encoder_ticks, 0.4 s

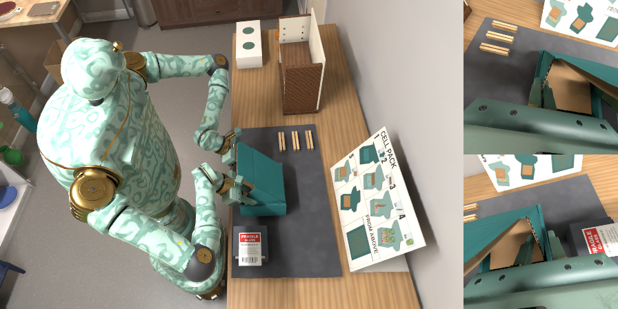R joints 64 29 -100 121 50 -110 134, 415 -81 154, 68 0 -73, 1 -100 1, 30. L joints 73 26 -111 122 51 -107 144, 411 82 152, 69 0 -72, 0 -100 0, 2. Torso joints 491. Base. Camera 472 -601 1158, -11 57 -81, 99 2 -12
2776,2373,910,3430,2616,795,3569,30,2881,2347,781,3438,2626,827,3684,2,491,0,0,2048

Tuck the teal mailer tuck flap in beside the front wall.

2773,2374,921,3460,2642,751,3590,30,2882,2349,782,3437,2633,833,3680,0,491,0,0,2048
